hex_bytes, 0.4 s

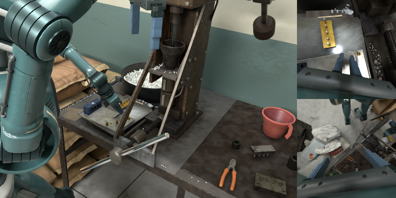R 2 204 663, 0 100 0, -41 0 91, 110. L -95 716 1138, 41 87 28, 56 0 -83, 18. Base. Camera 800, 3 49 87, 100 -6 0

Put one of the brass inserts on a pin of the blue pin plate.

8008008008008008000007D67DF8657EB8047F1D4F800800800
